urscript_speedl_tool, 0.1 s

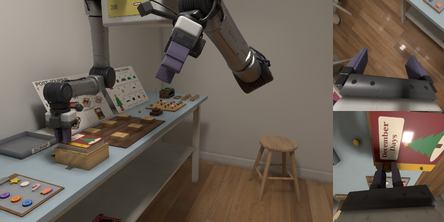R -381 341 878, 0 100 0, 99 0 -17, 17. L 3 59 547, -41 83 -38, -15 35 93, 94. Base. Camera 443, 0 26 97, 100 1 0

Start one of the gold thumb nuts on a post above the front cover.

speedl(in_tool([-0.004, -0.009, 0.000, 0.01, -0.01, 2.07]), a=5) # right
rq_move(255) # right
speedl(in_tool([0.000, 0.000, 0.000, 0.00, 0.00, 0.00]), a=5) # left
rq_move(0) # left
set_base([0.000, 0.000, 0.00])
